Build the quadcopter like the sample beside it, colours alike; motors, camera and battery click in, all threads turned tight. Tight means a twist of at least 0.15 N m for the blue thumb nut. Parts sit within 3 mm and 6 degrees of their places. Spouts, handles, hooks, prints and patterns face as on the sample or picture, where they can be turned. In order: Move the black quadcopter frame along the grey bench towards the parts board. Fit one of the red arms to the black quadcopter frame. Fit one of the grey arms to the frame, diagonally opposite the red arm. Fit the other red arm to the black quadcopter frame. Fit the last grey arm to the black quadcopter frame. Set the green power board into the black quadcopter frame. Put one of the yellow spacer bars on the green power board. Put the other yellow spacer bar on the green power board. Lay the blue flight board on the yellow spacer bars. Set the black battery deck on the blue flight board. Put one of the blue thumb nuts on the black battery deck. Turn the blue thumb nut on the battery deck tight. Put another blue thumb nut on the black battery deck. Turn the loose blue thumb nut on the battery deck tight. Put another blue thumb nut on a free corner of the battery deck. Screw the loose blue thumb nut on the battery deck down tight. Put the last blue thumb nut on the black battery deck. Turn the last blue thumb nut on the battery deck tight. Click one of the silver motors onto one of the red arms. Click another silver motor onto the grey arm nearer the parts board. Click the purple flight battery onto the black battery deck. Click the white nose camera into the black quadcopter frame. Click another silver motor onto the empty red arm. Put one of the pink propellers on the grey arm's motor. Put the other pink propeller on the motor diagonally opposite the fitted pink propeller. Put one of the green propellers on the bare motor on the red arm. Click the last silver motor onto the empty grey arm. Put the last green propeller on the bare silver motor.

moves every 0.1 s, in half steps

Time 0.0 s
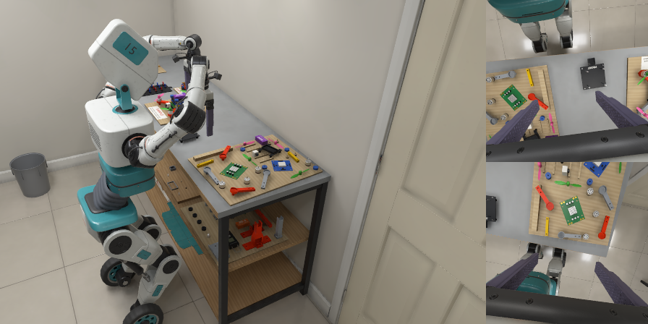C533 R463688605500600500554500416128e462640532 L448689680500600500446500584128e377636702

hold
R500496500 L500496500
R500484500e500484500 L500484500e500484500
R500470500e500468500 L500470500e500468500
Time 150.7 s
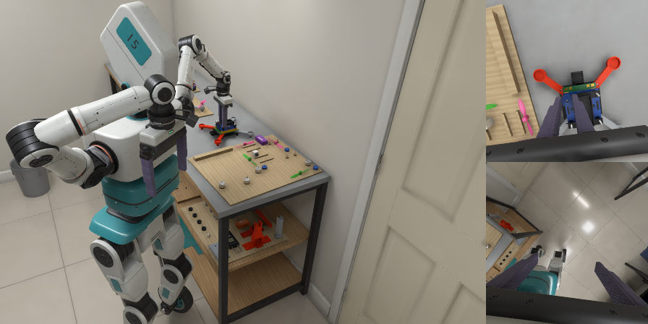C533 R453658469500600500454500411128e390610433 L480738708500600500452500588024e447621661

hold
hold
L500504500500516500500e510500500
L500508500500538500500
L500508500500570500500
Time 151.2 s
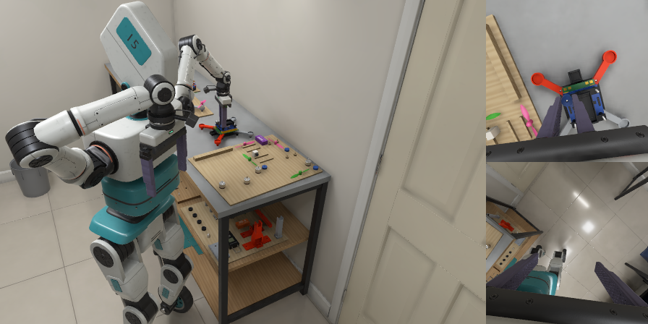C533 R453658469500600500454500411128e390609433 L480738708500600500470500595024e447621661

L502508499500596500500
L502508499500608500500
L502508499500612500500
L502508499500612500500e460526513
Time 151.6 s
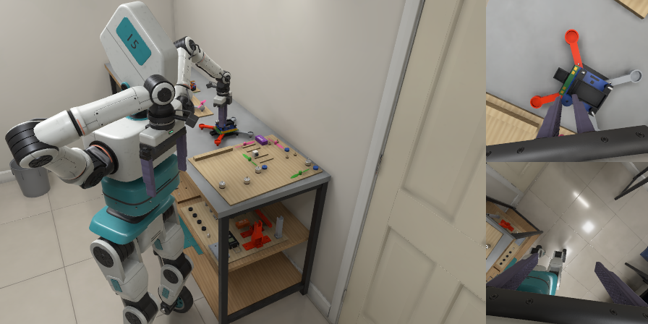C533 R453658469500600500454500411128e390610433 L480738708500600500547500588024e441624663

L500508500500612500500e460528513
L500508500500612500500e464528511
L499508498500612500500e468528510
L499508498500612500500e470528509
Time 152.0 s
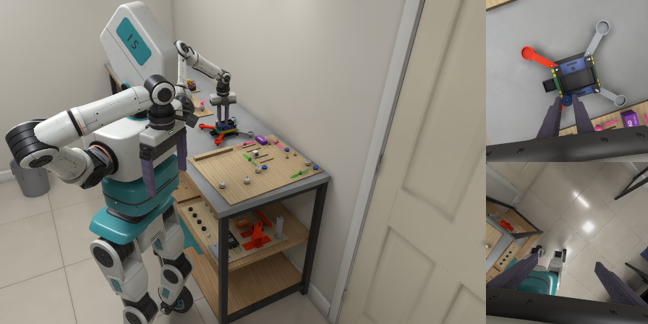C533 R453658469500600500454500411128e390610433 L480738708500600500594500534024e433630666

L499508498500612500500e471528508
L499508498500612500500e474530508
L499508498500612500500
L499508498500612500500
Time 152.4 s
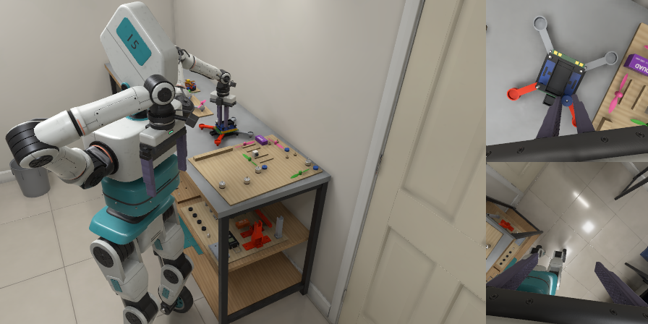C533 R453658469500600500454500411128e390610433 L480738708500600500584500445024e427635667

L499508498500612500500
L499508498500612500500e480530506
L499508498500612500500e480532506
L498508501500612500500e483528504
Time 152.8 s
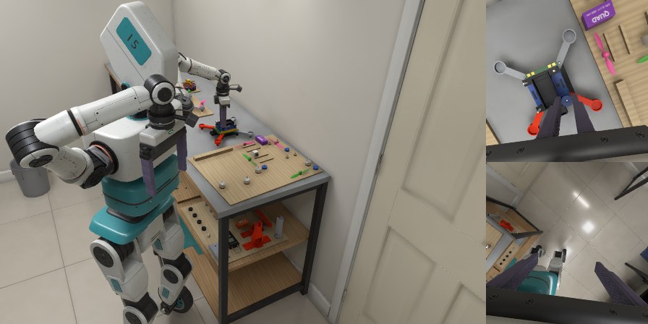C533 R453658469500600500454500411128e390610433 L480738708501600500516500401024e423640668

L498508501500612500500e488524504
L498508501500612500500e488524504
L498508501500612500500e491524504
L498508501501612502500e489524502
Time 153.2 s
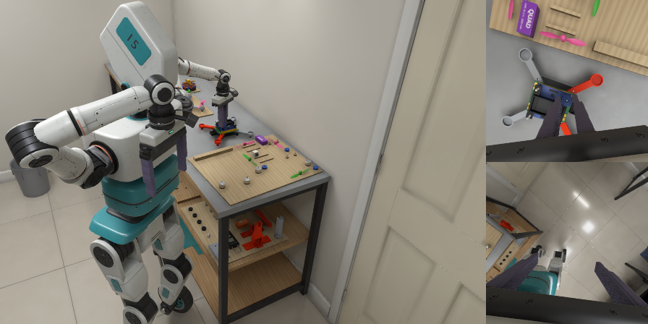C533 R453658469500600500454500411128e390610433 L480738708500600500438500422024e421645669

L498508501501612502500
L498508501500612500500
L500508500500612500500
L500508500500612500500e494520502
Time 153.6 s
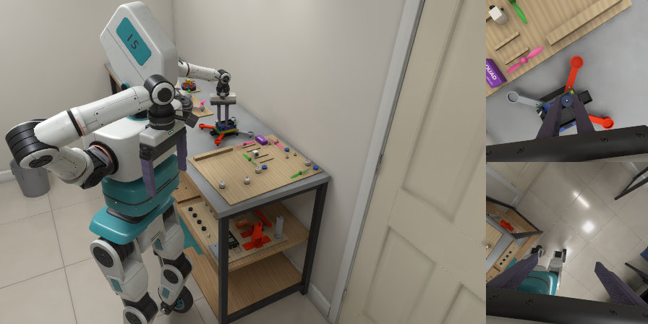C533 R453658469500600500454500411128e390610433 L480738708500600500400500493024e420648669

L501508502500606500500e491524501
L501504502500582500500
L501502502500554500500
L500500500500528500500
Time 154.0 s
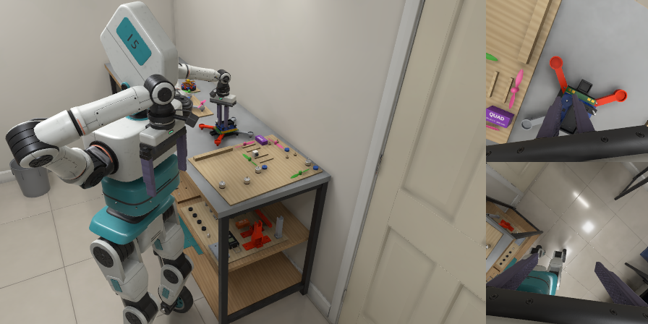C533 R453658469500600500454500411128e390610433 L480738708500600500409500542024e418651669

hold
hold
L501500502500500500510
L501500502500500500508
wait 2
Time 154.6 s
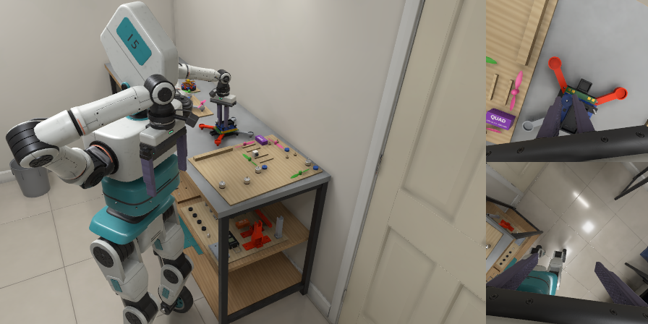C533 R453658469500600500454500411128e390610433 L480738708500600500411500546024e418651669

hold
hold
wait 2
L499500498500454500500
L499498498500408500500
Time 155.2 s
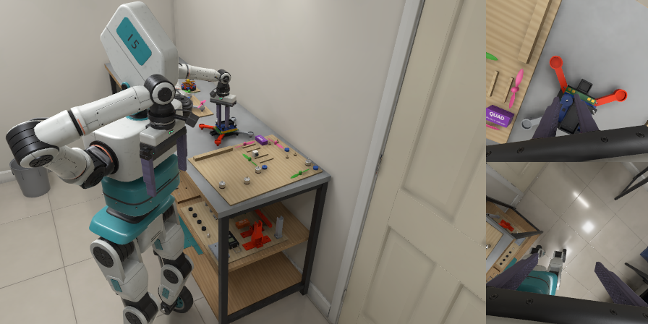C533 R453658469500600500454500411128e390610433 L480738708500600500409500542032e419651669

L500498500500392500500e503484498
L502500499500392500500
L500500500500392500500e504490499
L500500500500390500500
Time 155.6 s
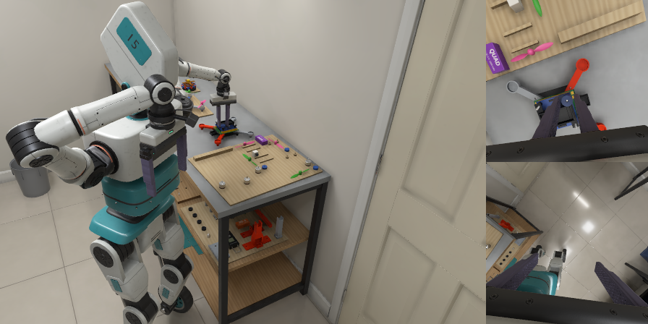C533 R453658469500600500454500411128e390610433 L480738708500600500411500455032e420647669

L500500500500390500500
L500500500500390500500
L498500501500390500500e508482497
L498500501500392500500
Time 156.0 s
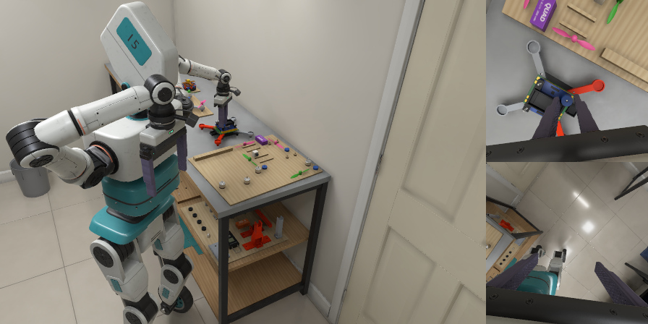C533 R453658469500600500454500411128e390610433 L480738708500600500473500404032e422643668

L500500500500392500500
L502500499500390500500e511482498
L502500499500390500500
L500500500500392500500
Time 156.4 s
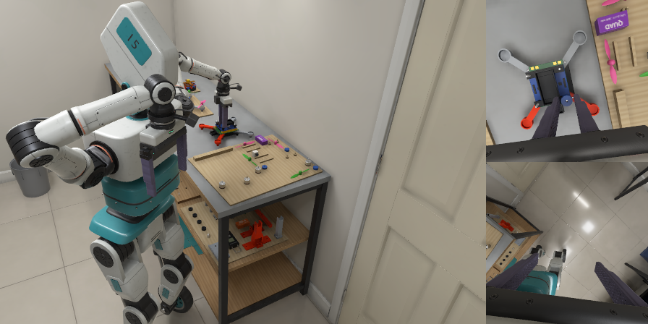C533 R453658469500600500454500411128e390610433 L480738708500600500543500410032e425639668

L500500500500392500500
L500500500500390500500
L500500500500390500500e517476493
L500500500500392500500
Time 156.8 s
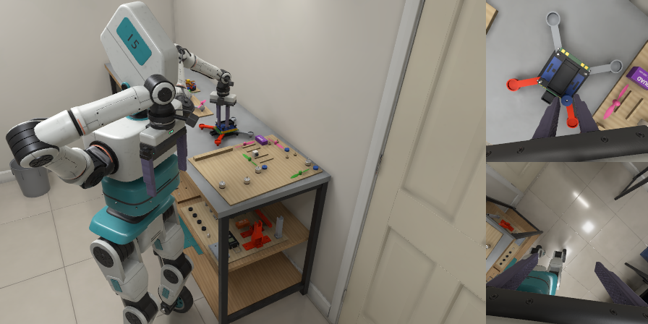C533 R453658469500600500454500411128e390610433 L480738708500600500598500481032e429633666

L500500500500392500500
L500500500500392500500e524476493
L500500500500392500500
L500500500500390500500
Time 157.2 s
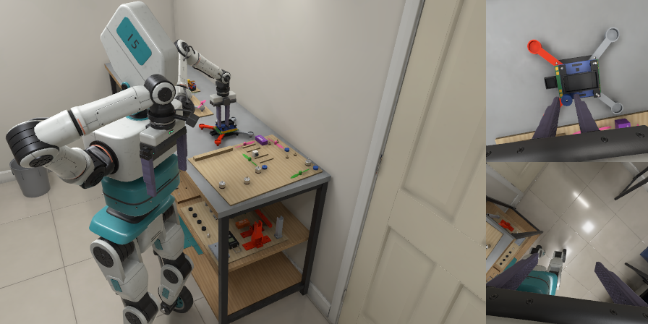C533 R453658469500600500454500411128e390609433 L480738708500600500581500558032e435628665

L500500500500390500500e532478490
L500500500500392500500
L500500500498392501500
L500500500498392501500e536482489
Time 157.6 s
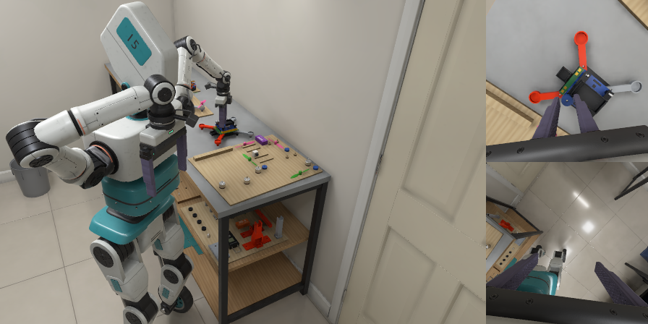C533 R453658469500600500454500411128e390610433 L480738708500600500512500599032e443623662

L500500500500392500500
L500502500500398500500e550482485
L500502500500436500500
L500500500500478500500
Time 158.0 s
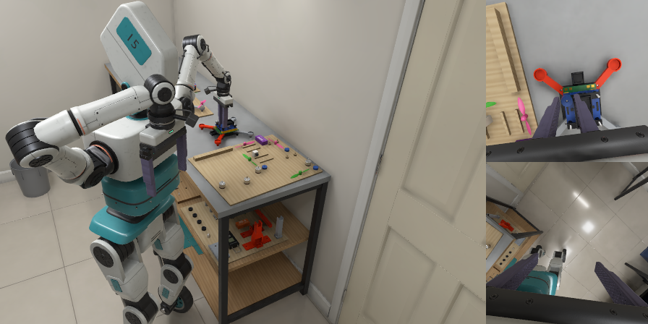C533 R453658469500600500454500411128e390609433 L480738708500600500447500585032e452620660

L500500500
hold
L500500500500502500468
hold
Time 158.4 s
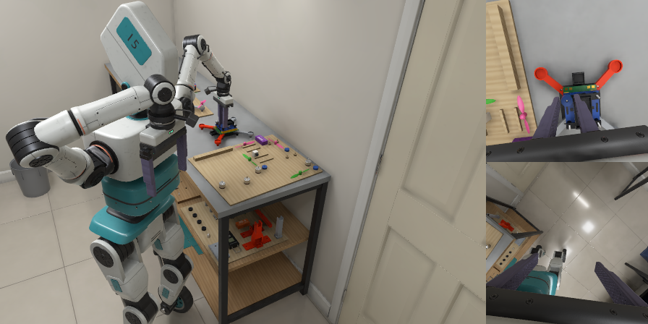C533 R453658469500600500454500411128e390610433 L480738708500600500446500584032e452620660

hold
hold
hold
hold
L500504500500516500500
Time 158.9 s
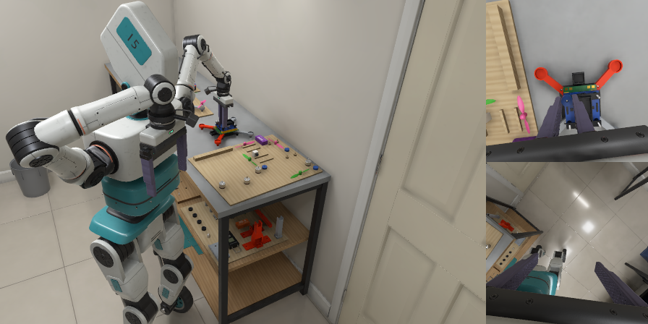C533 R453658469500600500454500411128e390610433 L480738708500600500446500584024e452620660

L500506500500538500500
L500508500500568500500
L500508500500596500500
L500508500500608500500
